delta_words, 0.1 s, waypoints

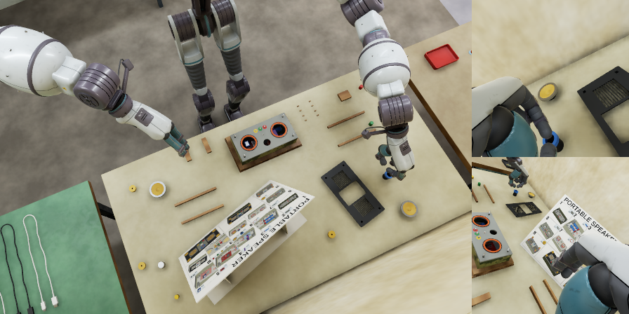R -224 913 362, 0 100 1, 86 0 -51, 119, tips 21 -14 152, 30 130 154, 6 130 155. L 506 1117 327, 0 100 1, -59 -1 81, 0, tips 24 -43 133, 27 -73 136, 9 -54 92. Base. Camera 1185, -1 95 31, 100 1 0

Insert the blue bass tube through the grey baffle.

R down 1 tipaway 0t500500500i500500500m500500500 L right 34 down 4 near 10 ccw 3 close 1t500500500i500500500m500500500 B500500500
